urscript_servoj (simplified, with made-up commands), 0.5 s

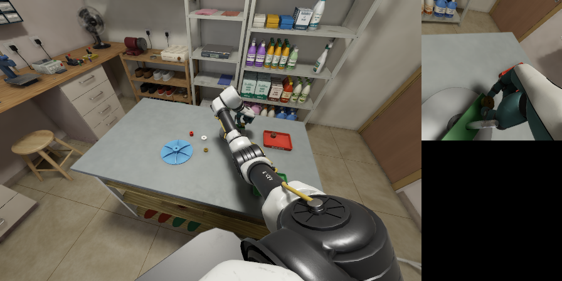R joints 45 24 55 -20 -98 83, 513 -555 921, 0 0 -100, -23 -97 0, 9, tips 16 31 124, 16 63 125, 6 45 63, -10 42 56, -22 42 51. Torso joints 358. Base. Head -33 45. Camera 76 -50 1460, 57 -38 -73, -54 -84 1
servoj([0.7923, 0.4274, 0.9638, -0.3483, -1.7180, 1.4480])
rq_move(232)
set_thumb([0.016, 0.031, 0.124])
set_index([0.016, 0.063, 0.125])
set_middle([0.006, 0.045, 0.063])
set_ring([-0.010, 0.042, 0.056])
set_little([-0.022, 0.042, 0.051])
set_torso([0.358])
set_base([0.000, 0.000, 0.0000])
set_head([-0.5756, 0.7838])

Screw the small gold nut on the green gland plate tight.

servoj([0.5265, 0.5859, 1.3558, 0.0086, -1.4974, 0.9075])
rq_move(217)
set_thumb([0.016, 0.026, 0.124])
set_index([0.016, 0.068, 0.125])
set_middle([0.006, 0.044, 0.065])
set_ring([-0.010, 0.041, 0.058])
set_little([-0.022, 0.041, 0.052])
set_base([0.000, 0.000, -0.0003])
